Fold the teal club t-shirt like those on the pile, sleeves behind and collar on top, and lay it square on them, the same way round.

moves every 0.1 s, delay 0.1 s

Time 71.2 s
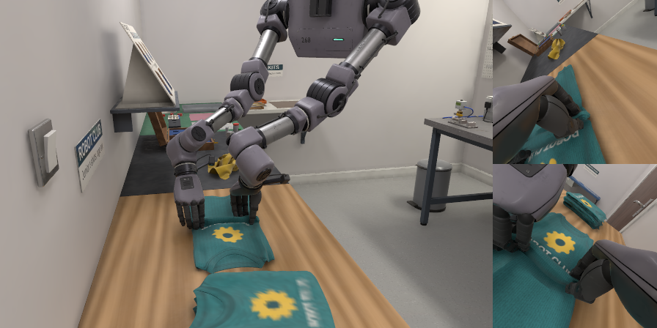C518 R464621491507600499523497403003t515532625i521549625m505551625r489547622l472548609e498538570 L500621500499600501523501403003t514467625i521449626m505449626r489452622l472451610e554540525

hold
hold
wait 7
R502499502e499495500 L502499502e500495498
R501491502e499487500 L502491502e500487498
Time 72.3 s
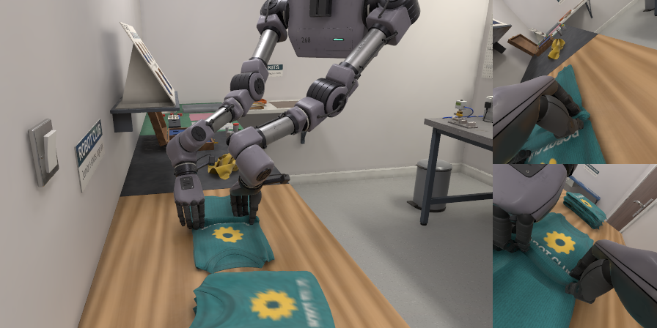C518 R464621491507600499523498403003t515532625i521549625m505551625r489547622l472548609e498538570 L500621500499600501523501403003t514467625i521449626m505449626r489452622l472451610e554540525

R501482502e500482501 L502482501e500481500
R500474500e503482503 L500474500e502480502
R500472500e504482503 L500472500e502481503
R500476501e501480501 L500476500e501479501
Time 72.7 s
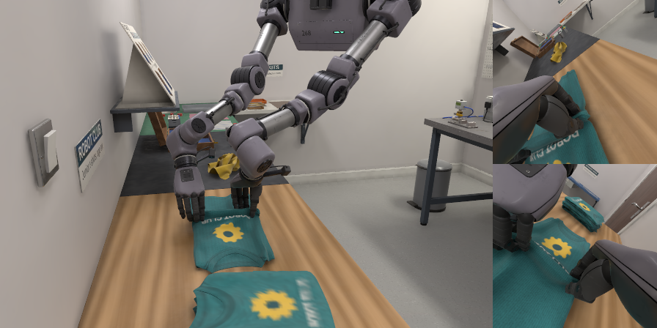C518 R465612492507600499523497403003t515532625i521549625m505551625r489547622l472548609e499530571 L500612501499600501523501403003t514467625i521449626m505449626r489452622l472451610e555532526

R500480501e499478500 L501480500e500478499
R500480500e498476499 L500480500e500477498
R500482499e496473497 L500483500e498475496
R500490500e495479496 L500490500e498481495
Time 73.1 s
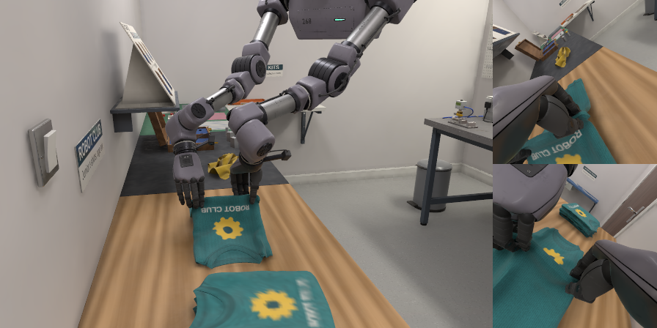C518 R465603492507600499523498403003t515532625i521549625m505551625r489547622l472548609e499520571 L501603501500600501523501403003t514467625i521449626m505449626r489452622l472451610e555522525

Re497490498
hold
R500500500
hold
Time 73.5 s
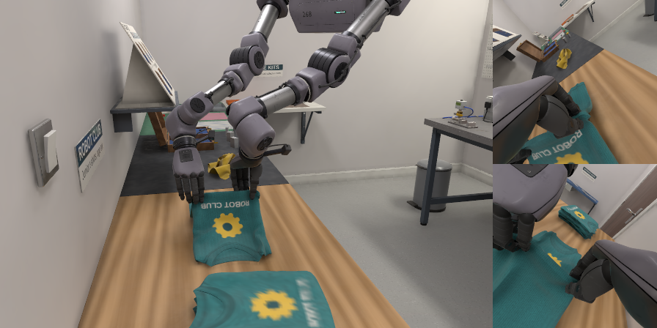C518 R465602492507600499523498403003t515532625i521549625m505551625r489547622l472548609e498517570 L501602501500600501523501403003t514467625i521449626m505449626r489452622l472451610e554519524

hold
hold
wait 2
R500497500e500497500 L500497500e500497500
R500491500e500492500 L500491500e500491500
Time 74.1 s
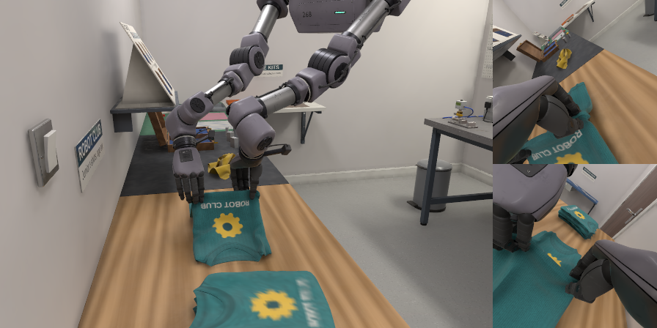C518 R465602492507600499523498403003t515532625i521549625m505551625r489547622l472548609e498517570 L501602501500600501523501403003t514467625i521449626m505449626r489452622l472451610e554519525

R500484500e500484500 L500484500e500484500
R499478500e500480501 L500479500e500480500
R500473500e503481502 L500473500e502480502
R500473500e504483503 L500473500e502481503
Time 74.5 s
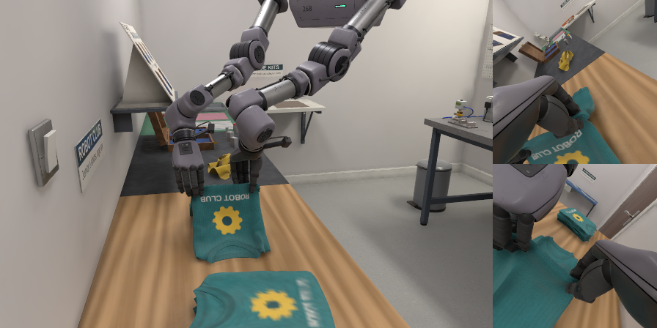C518 R465596492507600499523497403003t515532625i521549625m505551625r489547622l472548609e498512570 L501596501500600501523501403003t514467625i521449626m505449626r489452622l472451610e554514525

R501475500e502480501 L500475500e501480502
R500479500e499479500 L501479500e500479499
R500479500e499478500 L501479500e500478499
R500479500e499478500 L500479500e500478499
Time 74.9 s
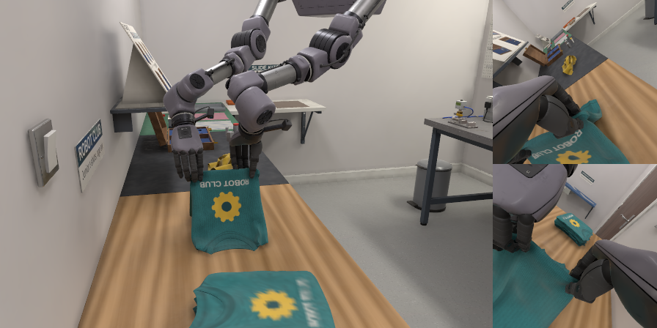C518 R465585492507600499523498403003t515532625i521549625m505551625r489547622l472548609e499504571 L501585501500600501523501403003t514467625i521449626m505449626r489452622l472451610e555506526

R500479500e499478500 L500478500e500478499
R499477500e500479500 L500477500e500479500
R499478500e500479500 L500478500e500478500
R500479501e499479500 L500479500e500478499
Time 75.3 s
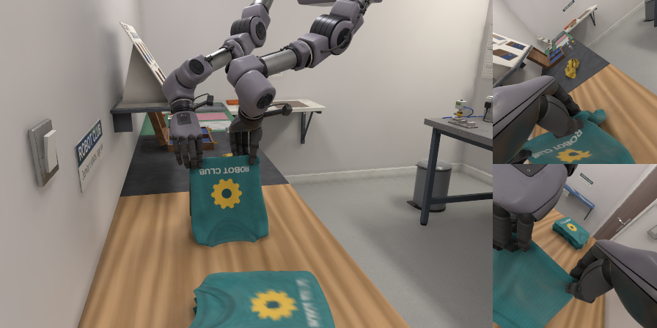C518 R465575492507600499523497403003t515532625i521549625m505551625r489547622l472548609e499493571 L501575501500600501523501403003t514467625i521449626m505449626r489452622l472451610e555494526

R500479500e499478500 L500479500e500477499
R500478500e499478500 L500479500e500478499
R500480500e498476499 L500480500e500477498
R500485500e495473496 L500485500e498475495
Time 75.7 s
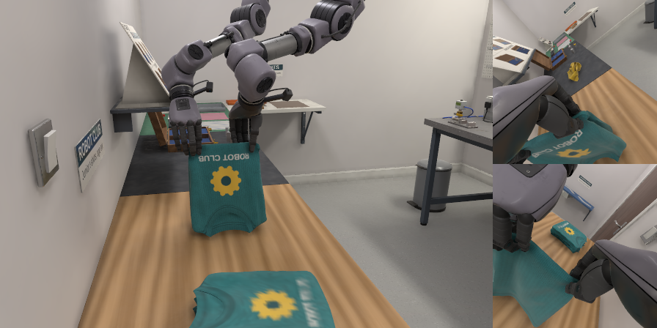C518 R465567492507600499523498403003t515532625i521549625m505551625r489547622l472548609e499486571 L501567501500600501523502403003t514467625i521449626m505449626r489452622l472451610e555487526

R500491500e495481497 L500491499e498483496
hold
hold
hold
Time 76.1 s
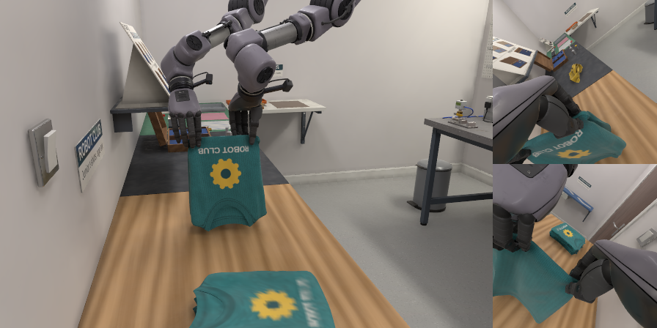C518 R465563492507600499523498403003t515532625i521549625m505551625r489547622l472548609e498478570 L501563501500600501523501403003t514467625i521449626m505449626r489452622l472451610e554480524

hold
hold
hold
hold
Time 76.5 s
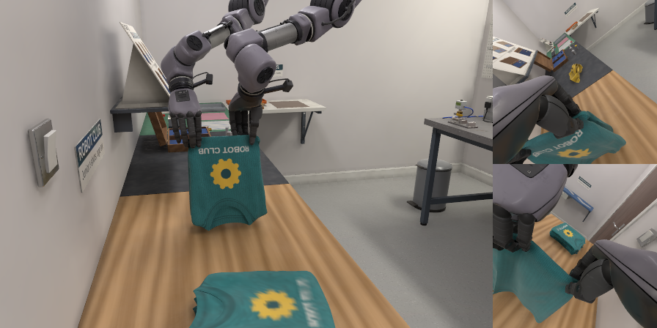C518 R465563492507600499523498403003t515532625i521549625m505551625r489547622l472548609e498478570 L501563501500600501523501403003t514467625i521449626m505449626r489452622l472451610e554480524

hold
hold
hold
hold
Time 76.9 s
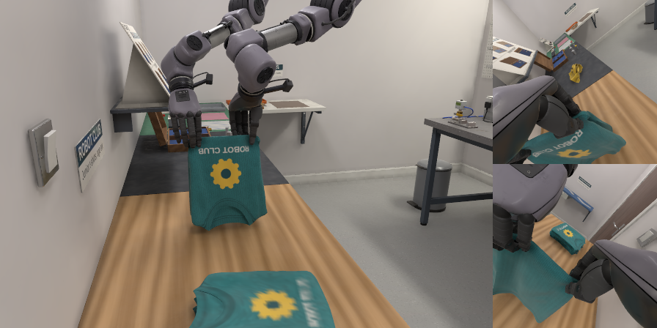C518 R465563492507600499523498403003t515532625i521549625m505551625r489547622l472548609e498478570 L501563501500600501523501403003t514467625i521449626m505449626r489452622l472451610e554480524

hold
hold
hold
hold
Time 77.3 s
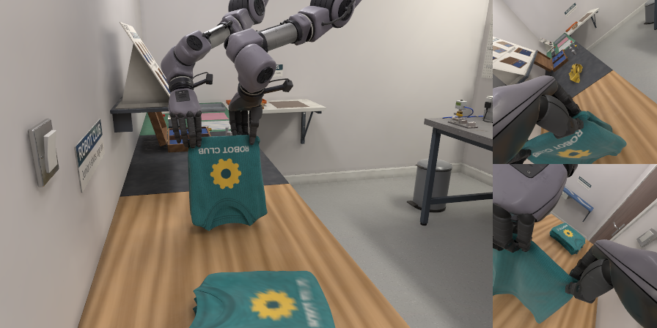C518 R465563492507600499523498403003t515532625i521549625m505551625r489547622l472548609e498478570 L501563501500600501523501403003t514467625i521449626m505449626r489452622l472451610e554480524

hold
hold
hold
hold
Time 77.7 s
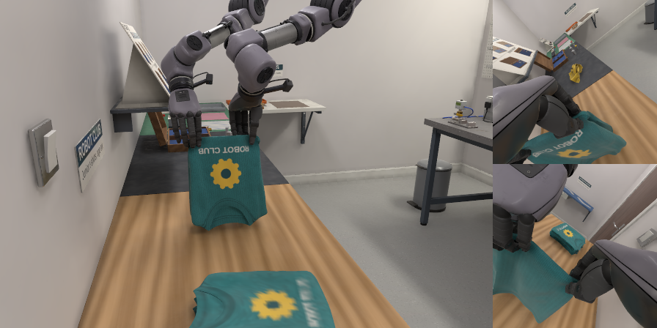C518 R465563492507600499523498403003t515532625i521549625m505551625r489547622l472548609e498478570 L501563501500600501523501403003t514467625i521449626m505449626r489452622l472451610e554480524

hold
R500498498499501499500 L501498497499501501500
R500496497 L502496493498502501500
R500495496498502498500 L503495490497503501500
R501495496498502497500 L502494488497503501500
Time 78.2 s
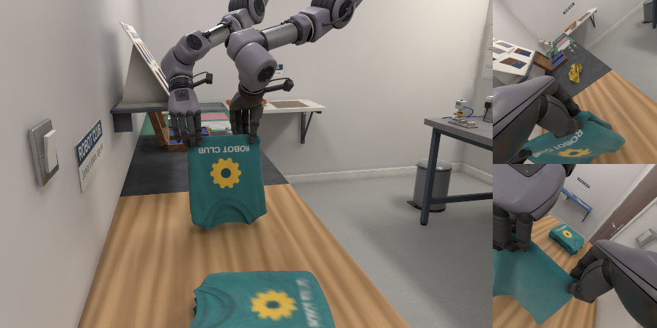C518 R465562491508600498522496403003t515532625i521549625m505551625r489547622l472548609e498478570 L501562499499600500522500402003t514467625i521449626m505449626r489452622l472451610e555481525

R501495496498503497500 L502494488497503501500
R501494495497503497500 L502493487496504501500
R501494494497503497500 L503493486496504502500
R501494494497503497500 L503493485496504502500
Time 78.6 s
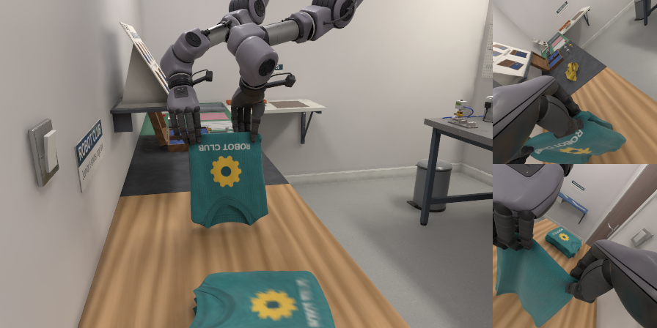C518 R466560489512599494518492402003t515532625i521549625m505551625r489547622l472548609e499479571 L502559494497600495517496402003t514467625i521449626m505449626r489452622l472451610e555481524

R501493493497503497500 L504492484495504502500
R501493494497503496500 L504492483495505502500
R501492494497504496500 L504492483495505502500
R501492493497504496500 L503492481494505502500
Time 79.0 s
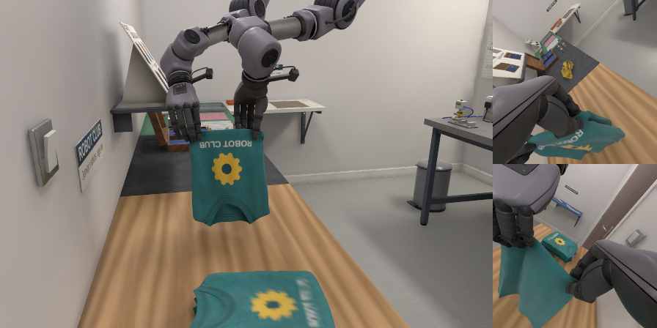C518 R466557486517598489513487402003t515532625i521549625m505551626r489547622l472548609e499480571 L504556486493599489510489401003t514467625i521449626m505449626r489452623l472451610e556481522

R502492493496504496500 L503492481494506503500
R501492493495504496500 L503492481494507503500
R501492493495504496500 L501492481494506503500
R501492493495504495500m500489495 L501492480494506503500
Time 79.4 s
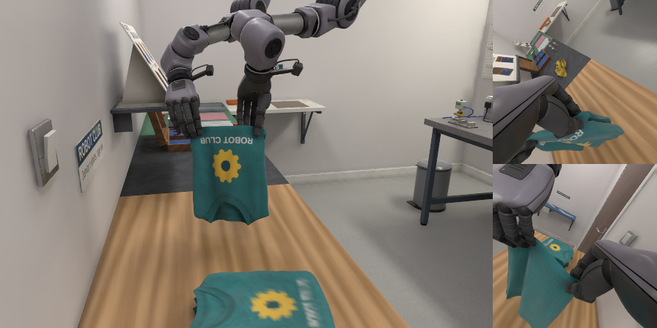C518 R467554483521596483507481402003t515532625i521550625m505551626r489547622l472548609e499481572 L504553479488598482503482402003t514467625i521449626m505449626r489451623l472451610e557481521

R501492493494505495500 L501493479494506503500
R501493493494505496500 L500493480494507504500
R501494494495504496500 L499493481493507504500
R501492493494504496500 L498493480493507504500
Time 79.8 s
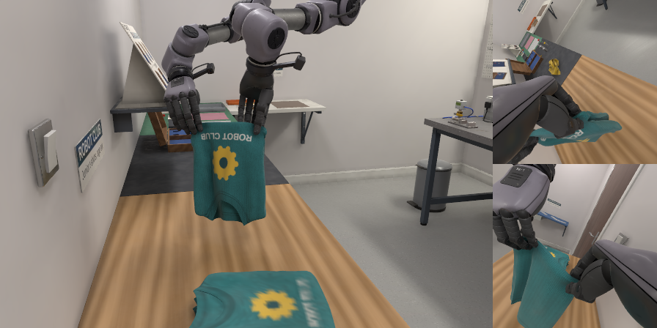C518 R468550480526593474499474403003t515533625i521550625m505551626r489547622l472548609e500482573 L504550471482595475495474404003t514467625i521449626m505449626r489451623l472451610e557480518

R500493494494505496500 L497494481494507504500
R500494495493505495500 L498495482494507504500
R499494495493504495500 L497495482494507505500m500510495
R499494495493504496500 L496496484494507505500
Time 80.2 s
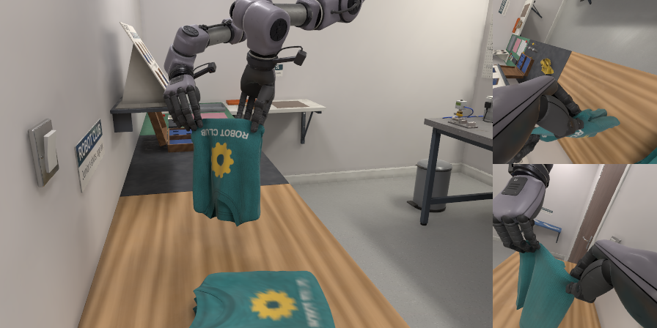C518 R468547476530588463489465407003t514533625i521550626m505552626r489547622l472548609e501484575 L503547462472591468486464408002t514467625i521449626m505449626r489451623l472451610e557478515

R499495495494504497500 L496496485495507504500
R500496496493504496500 L496497485495507504500
R499496495493504496500 L495497485495506504500
R499497496493504497500 L495498487495506504500
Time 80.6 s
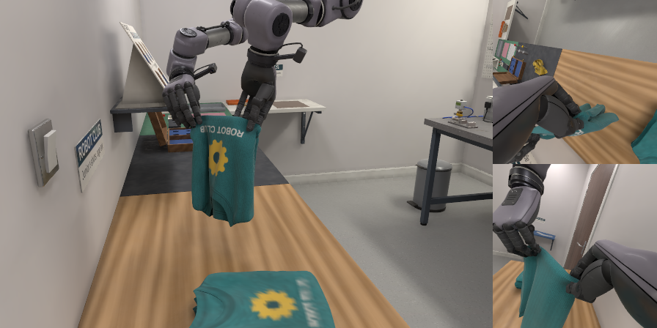C518 R468545474533582453482457412003t514533625i521550626m505552627r489547622l472548609e500485576 L500545455463586465479456413002t515467625i521449626m505450626r489451623l472451610e557475512

R499497497493504498500 L495498488496505504500
R499498498494504498500 L496498489496505504500
R499499498494503497500 L496499490497505503500
R498499498495503498500 L496500492497504502500
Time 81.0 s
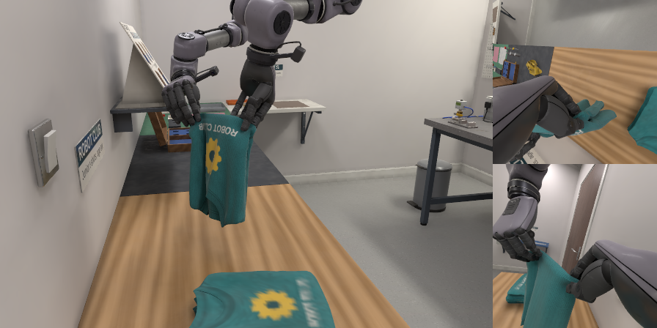C518 R468543472532577445476451416003t514533624i521550626m505552627r489547622l472548609e500486577 L498544451457583464475450417002t515467625i521449626m505450626r489451623l472451610e556474510

R498499499497502499500 L497499495498502502500
R500500500
L501500500
hold
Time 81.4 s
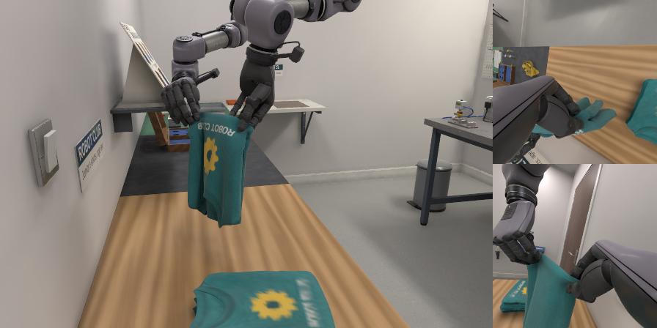C518 R468543471532574441473448419003t514533624i521550626m505552627r489547622l472548609e499485578 L497544449454581463473448419002t515467625i521449626m505450626r489451623l472451610e556472509

hold
B500502499
B501506496
B502512493
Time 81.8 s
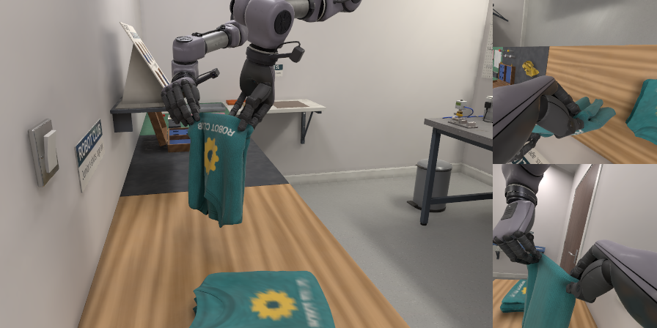C518 R468543471532574441473448419003t514533624i521550626m505552627r489547622l472548609e499485578 L497544449454581463473448419002t515467625i521449626m505450626r489451623l472451610e556472509

B503518489
B504524485
B505530481
B506535478
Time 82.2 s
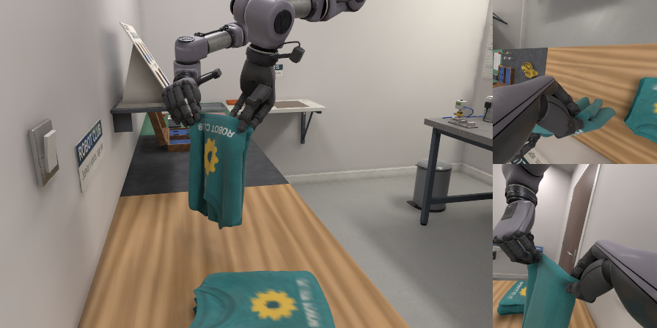C518 R468543469530574440470448420003t514533624i521550626m505552627r489547622l472548609e503485574 L497544446453581465470448420002t515467625i521449626m505450626r489451623l472451610e558472504

B507541474
B508546471
B509551467
B510556465
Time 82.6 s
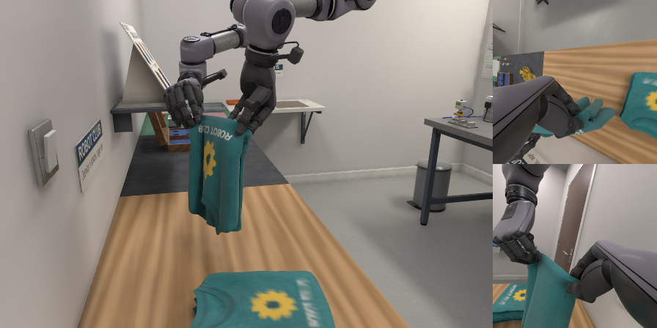C518 R470543464526574438465448422003t514533624i521550626m505552627r489547622l472548609e512485566 L497544438450581468465448422002t515467625i521449626m505450626r489451623l472451610e561472492

B511560462
B511562461
B512566458
B513570455
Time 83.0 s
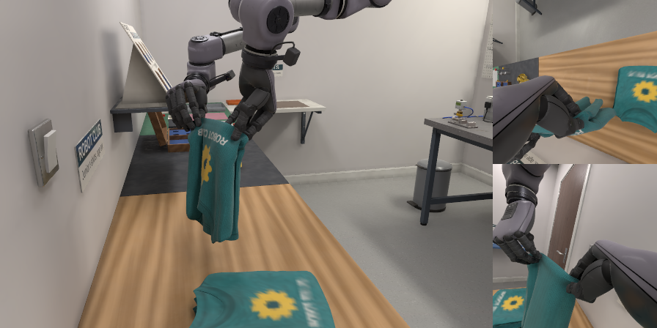C518 R471543456519574436457448427003t514533624i521550626m505552627r489547622l472548609e524485553 L495544428447581474456448427002t515467625i521449626m505450626r489451623l472451610e565472474

B513571455
B514573454
B514574453
B515575452
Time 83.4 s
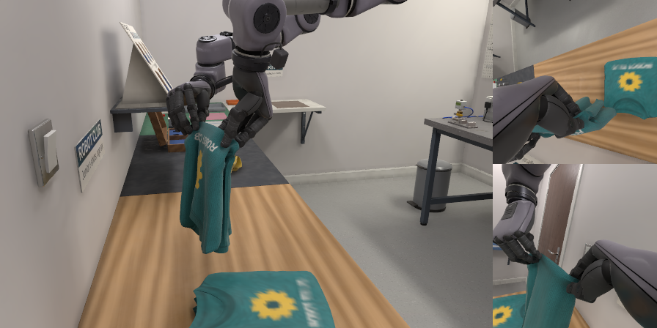C518 R471543446511574434447448433003t513533624i521550626m505552627r489547622l472548609e537485536 L491544415444581481447448433002t515467625i521449626m505450626r489451623l472451610e567472452

B514575453
B514575453
L500500499 B514573454
B514573453
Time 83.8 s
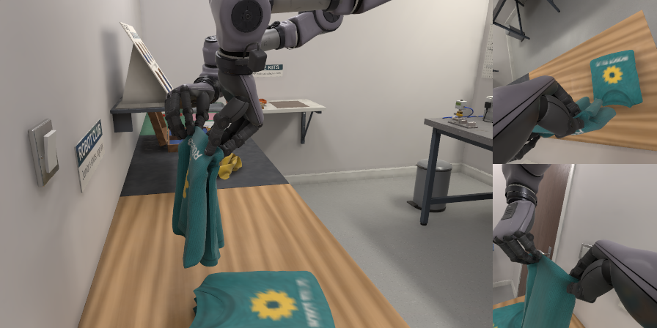C518 R470543434500574433438448442003t513533624i521550626m505552627r489548622l472548609e549485510 L485544401442581490437448442002t515466625i521449626m505449626r489451623l472451610e564472422

B513571455
B513569456
B512564459
B512562461
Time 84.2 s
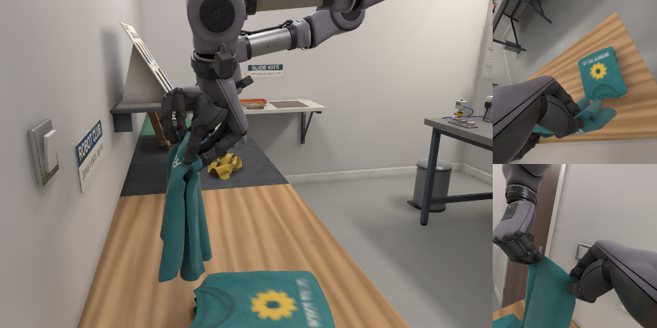C518 R467543426492574433431448450003t513533624i521550626m505552627r489548622l472548609e555485495 L478544391441581497431448450002t515466625i521449626m505449626r489451623l472451610e561472406

B511559463
B510555465
B509550468
B507544472
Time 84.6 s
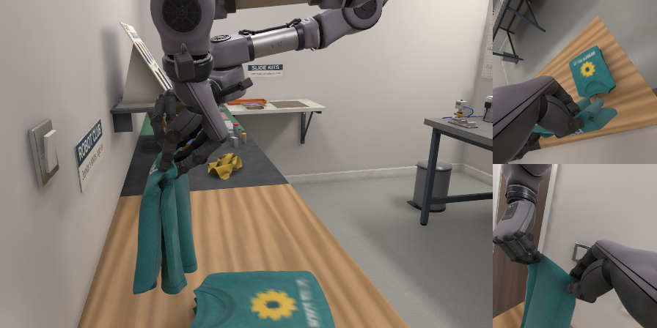C518 R464543418484574435426448458003t512533624i521550626m505553627r489548622l472548609e559485474 L470544381441581504426448459002t516466625i521449626m505449626r489451623l472451610e554472385

B506539476
B506534478
B505529482
B503522486
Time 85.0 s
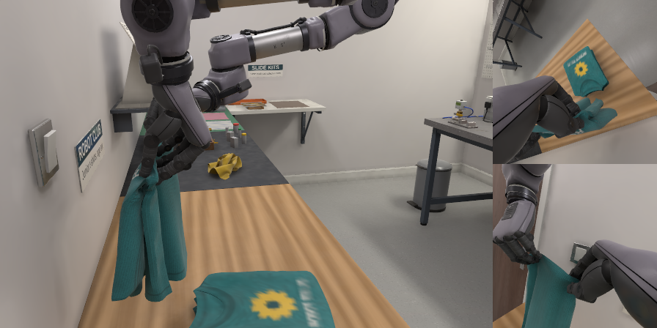C518 R462543414480574436423448463003t512533624i521550626m505553627r489548622l472548609e560485465 L466544377441581508423448463002t516466625i521449626m505449626r489451623l472451610e550472377

B502516490
B502510494
hold
hold
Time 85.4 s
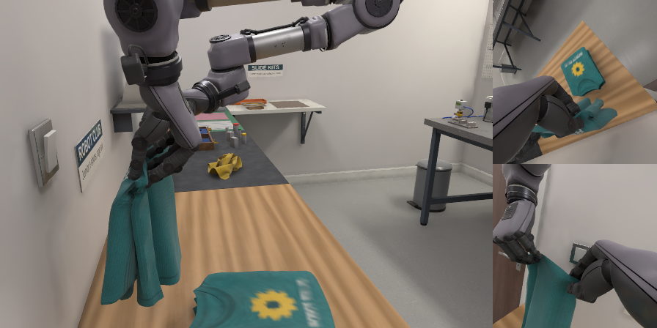C518 R460543411478574436422448466003t512533624i521550626m505553627r489548622l472548609e560485460 L464544375442581509422448466002t516466625i521449626m505449626r489451623l472451610e548472372

hold
hold
hold
R500500500 L500500500
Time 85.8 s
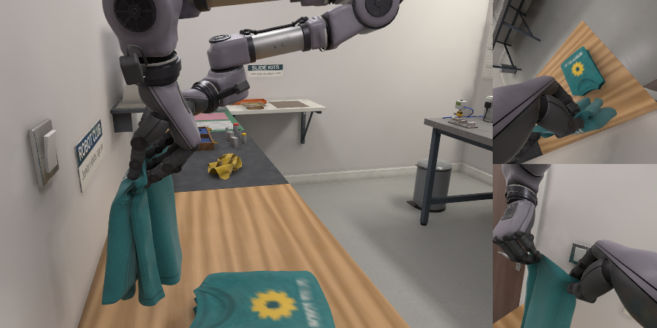C518 R460543412478574436422448466003t512533624i521550626m505553627r489548622l472548609e560485460 L463544375442581510422448466002t516466625i521449626m505449626r489451623l472451610e548472372

hold
hold
hold
hold
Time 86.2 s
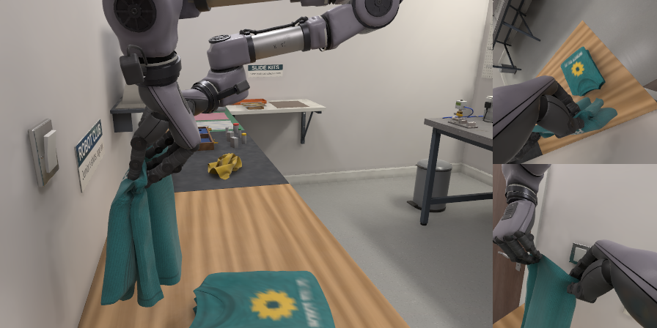C518 R460543411478574436422448466003t512533624i521550626m505553627r489548622l472548609e560485460 L463544375442581509422448466002t516466625i521449626m505449626r489451623l472451610e548472372

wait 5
R500501500 L500501500
R500506501e500507500 L500506500e500506500
R500515501e501516500 L500515500e500515500
R500523501e499521501 L500523500e499521500
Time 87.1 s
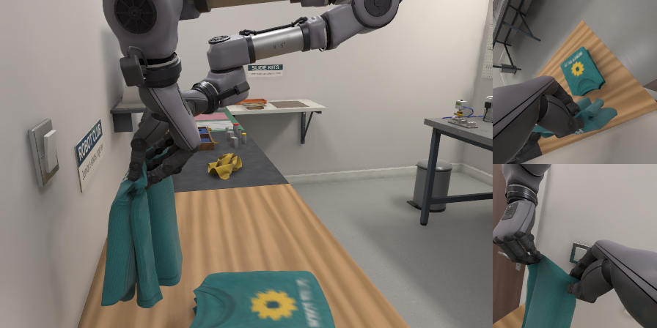C518 R460544411478574436422448466003t512533624i521550626m505553627r489548622l472548609e560486460 L463545375442581509422447466002t516466625i521449626m505449626r489451623l472451610e548473372

R500525500e498521501 L500524499e499521499
R499522501e499521501 L499522499e500521499
R500518501e503524499 L500519499e501524500
R500509500e504516499 L500509500e502515500
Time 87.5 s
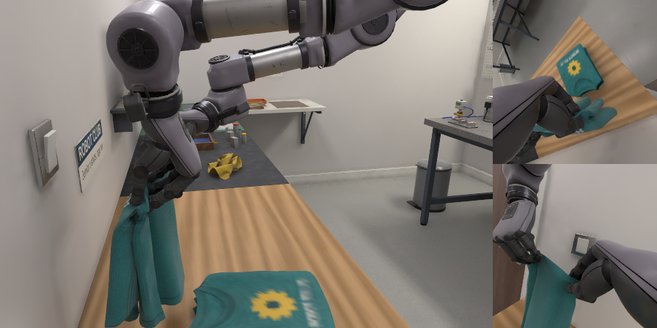C518 R460555412478574436422448466003t512533624i521550626m505553627r489548622l472548609e560497460 L463556375442581510422448466002t516466625i521449626m505449626r489451623l472451610e547484372

L500502500
hold
R500500501
hold
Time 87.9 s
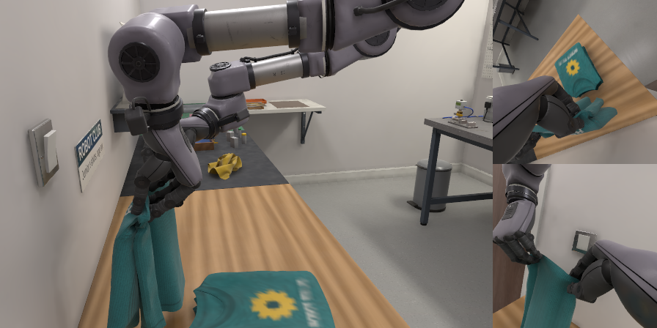C518 R460556411478574436422448466003t512533624i521550626m505553627r489548622l472548609e560499460 L463558375442581509422448466002t516466625i521449626m505449626r489451623l472451610e548486372

hold
R500500500 L500500499499500500500
R501500499501500501500 L501500498497501500500
R501500498502500502500 L501500498496502500500
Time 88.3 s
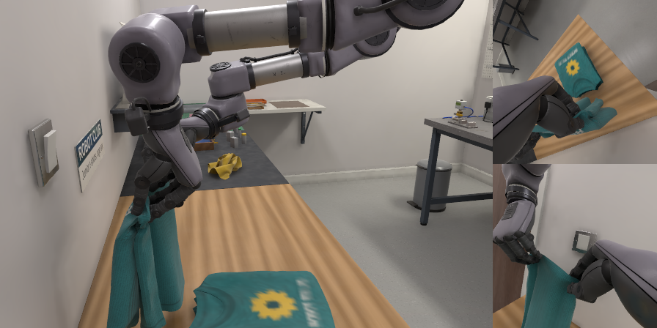C518 R460556411478574436422448466003t512533624i521550626m505553627r489548622l472548609e560499460 L463558375442581509422447466002t516466625i521449626m505449626r489451623l472451610e548486372

R502500497502500502500 L501500498496502500500
R501499497502500502500 L501500497496502500500
R501499498503500502500 L501500497495502500500
R501500498503501502500 L502500497494502500500
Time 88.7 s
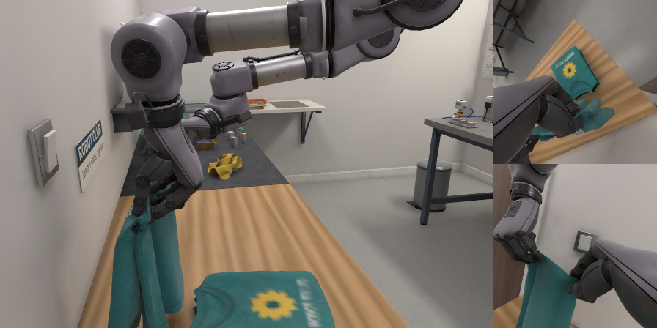C518 R461556410476576439424446464003t512533624i521550626m505553627r489548622l472548609e563500458 L464558373442581506421445472002t516466625i521449626m505449626r489451623l472451610e548486374

R501500497503501502500 L501500498494502500500
R502500496503500503500 L502501497494502500500
R501499496502500503500 L501500497494502501500
R501500497502500502500 L502500497495502501500
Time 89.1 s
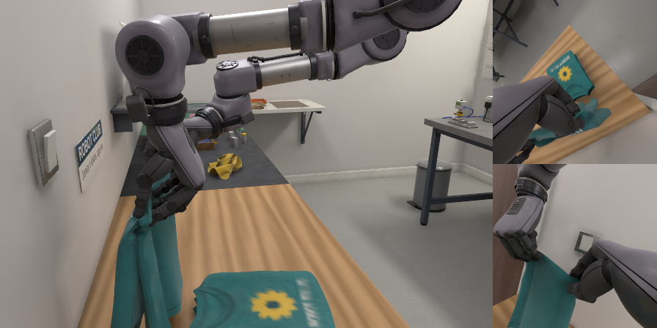C518 R461556409473577442425446462003t512533624i521550626m505553627r489548622l472548609e564501456 L465558372442582501420444479002t516466625i521449626m505450626r489451623l472451610e548486375

R501500497503500502500 L502500497495502500500
R501500497503500502500 L501501497495502500500
R502500498502500502500 L501500498495502500500m500510494
R501500498502500502500 L501500498496501500500
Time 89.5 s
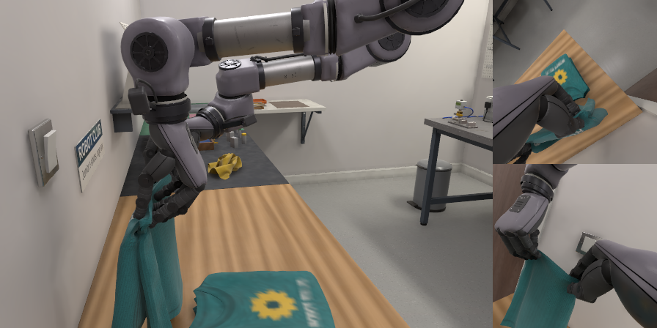C518 R461556408471578445427445460003t512533624i521550626m505553627r489548622l472548609e566501454 L465558371442581497420442485002t516466625i521449626m505450626r489452622l472451610e549487377

R501500498 L501500499497501500500
hold
hold
hold
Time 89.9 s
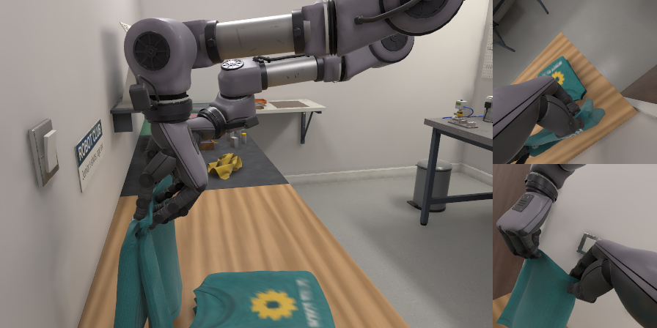C518 R462556407469579447428444459003t512533624i521550626m505553627r489548622l472548609e567502454 L466558370442581494420441489002t516466625i521449626m505450626r489452622l472451610e550487378

L500500499
hold
hold
R500500501
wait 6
R502501501 L502501500499500499500
R505503501499499500500 L505503500
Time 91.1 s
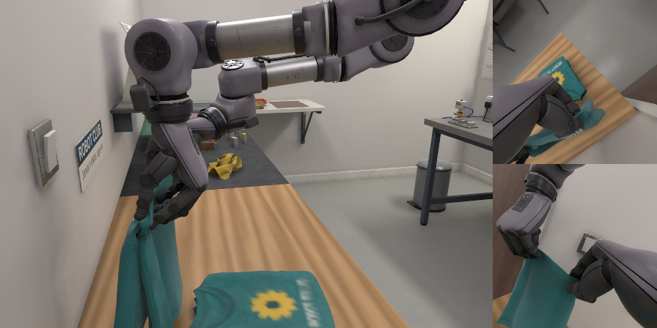C518 R462557407469579447428444459003t512533624i521550626m505553627r489548622l472548609e567502454 L466558370442581494420441489002t516466625i521449626m505450626r489452622l472451610e550487377

R507505501499498500500 L507504501500500498500
R507505501499497500500 L508505501500500498500
R507504500499497500500 L507505500500500498500
R508504501499498499500 L508506500500499498500
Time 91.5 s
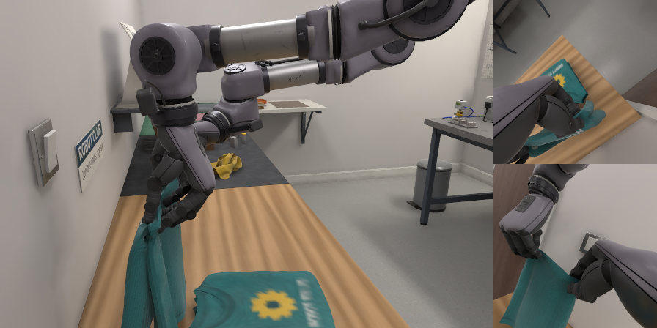C518 R465558408471578445429444457003t512533624i521550626m505553627r489548622l472548609e568503455 L469560371444582494418443490002t516466625i521449626m505450626r489452622l472451610e551488378

R508505501499498499500 L509505500499499498500
R508506501498497499500 L509505501499500497500
R509507502498497499500 L510506501500500497500
R511507501 L510507500500500497500
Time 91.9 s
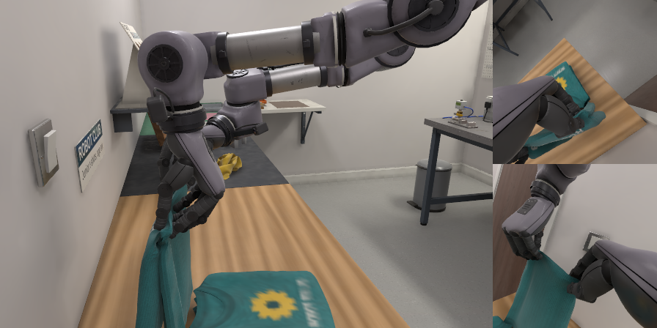C518 R468561408474578442430444456003t512533624i521550626m505553627r489548622l472548609e569504456 L472562371447584493416446489002t516466625i521449626m505450626r489452622l472451610e553490378

R512507501499498500500 L512508500500500498500
R512507501498498499500 L511507501500500498500
R511507502 L512507501500500498500
R513508501499499499500 L512507500500500498500
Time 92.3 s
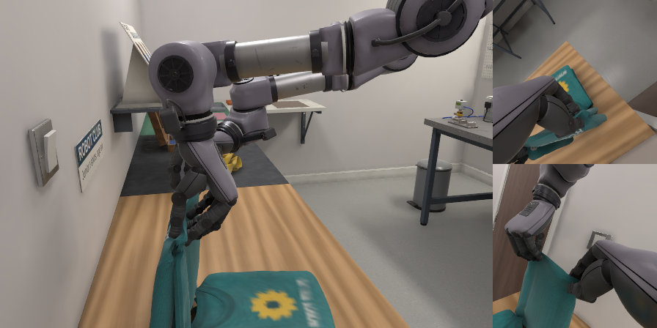C518 R473564408476577440430444455003t513533624i521550626m505553627r489548622l472548609e571506457 L477565371450586493415449489002t516466625i521448626m505450626r489452622l472451610e556493379

R513508501499499499500 L514508500500500497500
R513509502498499499500 L513508501501500497500
R514509502498499499500 L513508501501500497500
R515509501 L514509500
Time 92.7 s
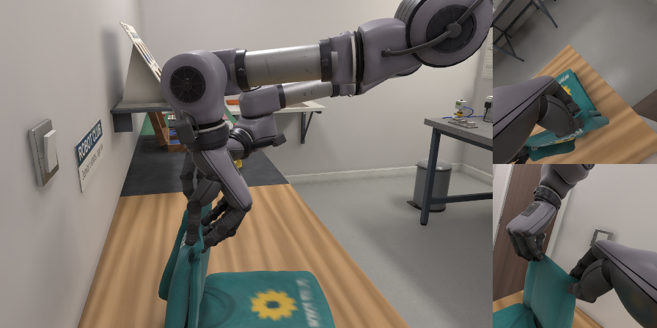C518 R478567409478576439430444456003t513533624i521550626m505553627r489548622l472548609e575508458 L483568372453588494413452489002t516466625i521448626m505450626r489452622l472451610e559496379

R515509501499499499500 L514509500500500498500
R515509501 L515509501501500497500
R515510502499500500500 L514509501
R515510502 L515510500502499498500
